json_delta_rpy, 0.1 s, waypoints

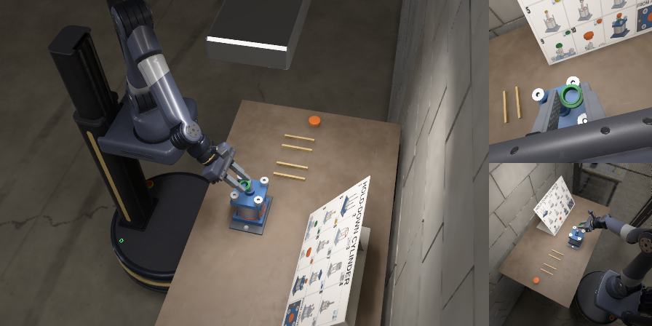R 472 -262 209, 71 -5 -71, -6 -100 1, 31. Base. Camera 755 -1036 1345, -21 58 -78, 96 27 -5

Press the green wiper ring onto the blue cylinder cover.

{"arm": {"position": {"x": 2.1, "y": 33.1, "z": -1.0}, "rotation": {"roll": 0.1, "pitch": 0.0, "yaw": 2.3}, "grip": 0.17}, "base": {"forward": 0.2, "left": -0.1, "turn_left": 0.0}}
